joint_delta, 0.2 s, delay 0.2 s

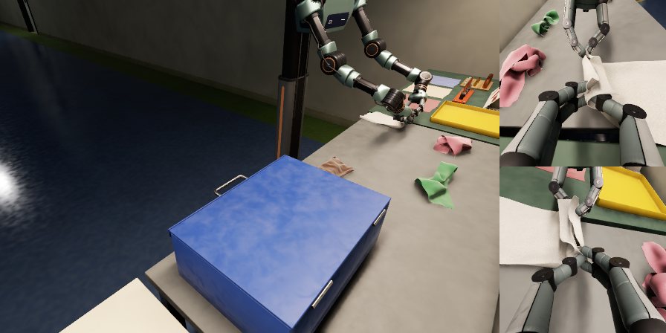R joints 30 -1 46 52 -72 -24, 593 -44 883, 16 77 -62, 96 3 28, 0, tips 0 -6 145, 12 5 148, -12 3 146. L joints 30 2 41 63 -72 -30, 590 62 883, 17 -83 -54, -96 -2 -28, 0, tips 0 15 142, 12 3 144, -12 4 144. Torso joints 849. Base. Camera 920 -1547 1458, -57 63 -54, 74 67 0

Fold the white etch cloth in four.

R414501695475425602500t500515492i500484492m500489495 L401500713472440617500t500478488i500518489m500517490 B500500500
